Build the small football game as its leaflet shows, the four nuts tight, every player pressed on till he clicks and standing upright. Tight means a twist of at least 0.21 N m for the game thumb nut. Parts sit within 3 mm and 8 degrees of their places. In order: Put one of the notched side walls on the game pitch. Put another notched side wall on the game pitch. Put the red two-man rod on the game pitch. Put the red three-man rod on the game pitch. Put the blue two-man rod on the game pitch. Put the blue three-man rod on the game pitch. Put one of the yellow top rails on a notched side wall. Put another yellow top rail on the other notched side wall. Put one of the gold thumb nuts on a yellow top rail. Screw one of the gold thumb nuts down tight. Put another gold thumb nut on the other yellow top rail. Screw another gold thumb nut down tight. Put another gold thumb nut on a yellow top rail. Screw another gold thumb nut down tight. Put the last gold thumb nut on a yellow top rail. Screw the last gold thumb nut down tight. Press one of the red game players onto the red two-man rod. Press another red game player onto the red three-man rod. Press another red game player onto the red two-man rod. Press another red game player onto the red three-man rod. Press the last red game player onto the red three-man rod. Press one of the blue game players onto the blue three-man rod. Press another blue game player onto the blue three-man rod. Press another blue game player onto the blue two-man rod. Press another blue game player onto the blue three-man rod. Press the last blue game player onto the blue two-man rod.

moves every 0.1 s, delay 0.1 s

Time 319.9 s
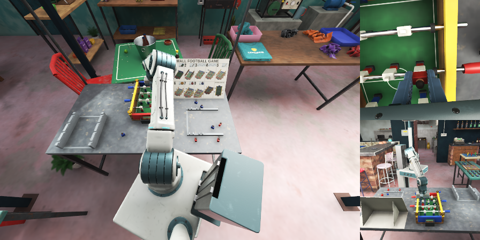C556 R448680439500600501600500503022e480577369 E433556

hold
hold
R500500501
hold
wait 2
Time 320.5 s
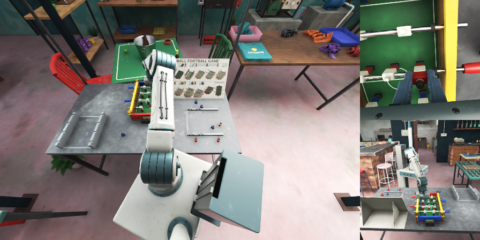C556 R448680439500600501600500503022e480577369 E433556

R500502500500500500513
R500503499
R500497499
R500487499
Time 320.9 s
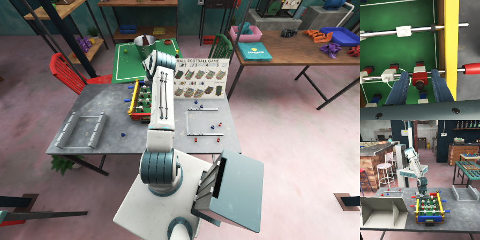C556 R448681439500600500600500503035e480578369 E433556

R501474499
R503467497
R510469488
R519478476
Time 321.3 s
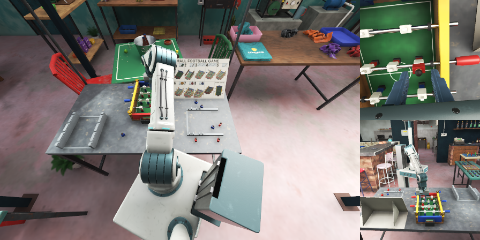C556 R449670438500600501600500503035e481572367 E433556

R530489462
R538496452500500499494e529462474
R543499447e530464472
R543499446499500500500
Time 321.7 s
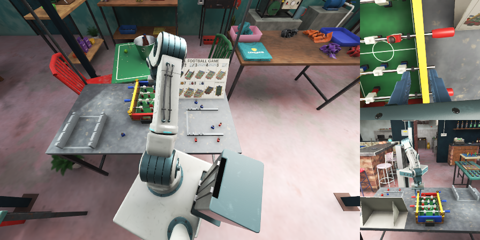C556 R462666422501600501600499503029e489557358 E433556

R543500446
R542500446
R543500447
R543500447
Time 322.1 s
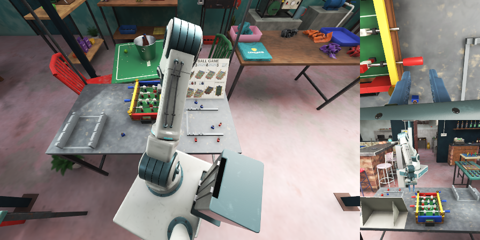C556 R479666401500600501600500503029e499544346 E433556

R543500447e521480468
R542500446e521482467
R542501447
R542504447500499500500
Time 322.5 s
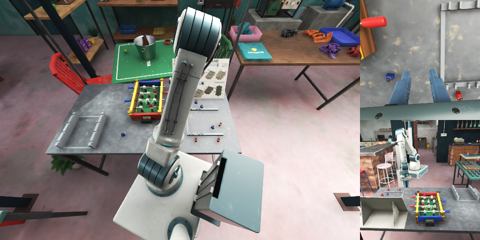C556 R497666379500600501600500503029e507535332 E433556

R542513447
R542524447
R541535449
R537539453
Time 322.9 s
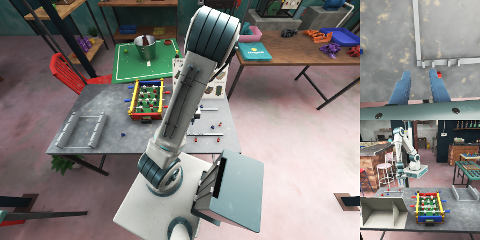C556 R514673358500600501600500504029e514532324 E433556

R528532464
R518521477
R509510489
hold
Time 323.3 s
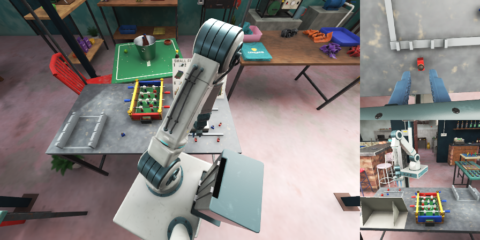C556 R525685345500600501600500504029e520539329 E433556

hold
hold
R500514502500498500500
R499529503500497500500
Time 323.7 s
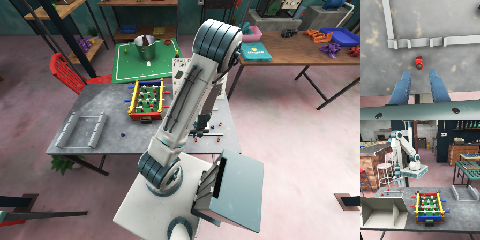C556 R525685344501600501600499504029e520539330 E433556

R499533503
R500525502
R501516499
R500510499
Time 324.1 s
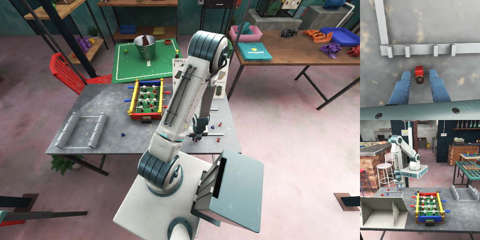C556 R525697345500600501600500507029e518549344 E433556

R500505501
hold
hold
R500500499500500500477
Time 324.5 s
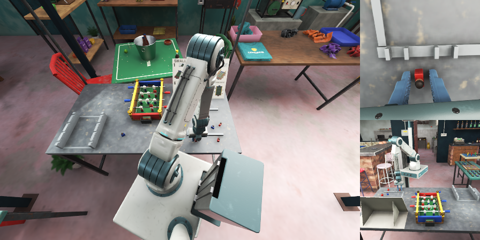C556 R525699345501600501600499507029e517552347 E433556

hold
hold
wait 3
R500494500
R499486501500499500500
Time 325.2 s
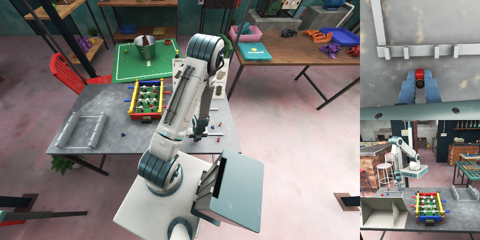C556 R525699345501600501600499507013e517552347 E433556

R492474504500496500500
R483464509499492500500
R469457518499486500500
R457455526500480500500
